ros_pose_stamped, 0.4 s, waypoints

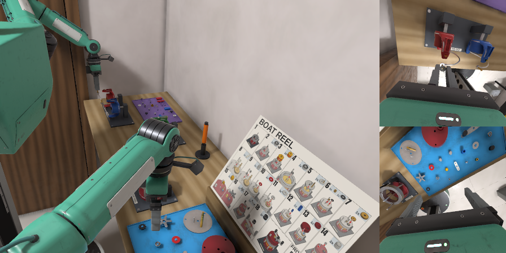R 517 -256 999, 0 0 -100, 0 -100 0, 110. L 167 634 933, 7 -20 -98, 36 -91 21, 16. Base. Camera 530 -764 1536, 9 86 -50, 100 -6 8
right_pose: {position: {x: 0.5174, y: -0.2557, z: 0.9985}, orientation: {x: -1.000, y: 0.000, z: 0.001, w: 0.000}}
right_gripper: {position: 0.1100}
left_pose: {position: {x: 0.1670, y: 0.6342, z: 0.9327}, orientation: {x: 0.977, y: 0.186, z: 0.017, w: 0.104}}
left_gripper: {position: 0.0160}
base: {forward: 0.0000, left: 0.0000, turn_left: 0.000}

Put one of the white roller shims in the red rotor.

right_pose: {position: {x: 0.5176, y: -0.2558, z: 0.9983}, orientation: {x: -1.000, y: 0.000, z: 0.001, w: 0.001}}
left_pose: {position: {x: 0.1689, y: 0.6315, z: 0.9317}, orientation: {x: 0.978, y: 0.182, z: 0.016, w: 0.097}}
left_gripper: {position: 0.0004}
base: {forward: 0.0000, left: 0.0000, turn_left: -0.001}
